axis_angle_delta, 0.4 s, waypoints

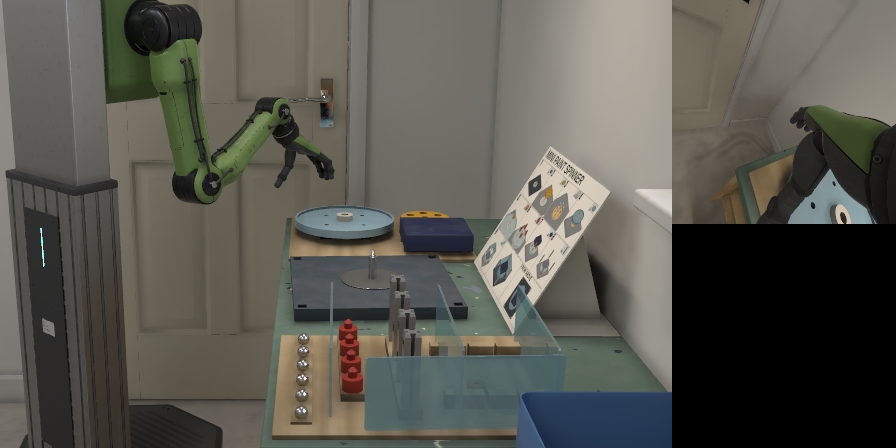R 465 -183 97, 0 0 -100, 99 -11 0, 96, tips 15 -30 112, 21 124 112, 4 124 114, -13 125 110. Base. Camera -1244 -1742 627, 74 62 -27, 65 -76 1

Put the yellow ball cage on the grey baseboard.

position: 6.9 -12.8 -0.8; rotation: -0.01 0.00 -1.00 24.8; thumb: 0.0 0.0 0.0; index: 0.0 0.0 0.0; middle: 0.0 0.0 0.0; ring: 0.0 0.1 0.0
base: 0.0 0.0 0.0
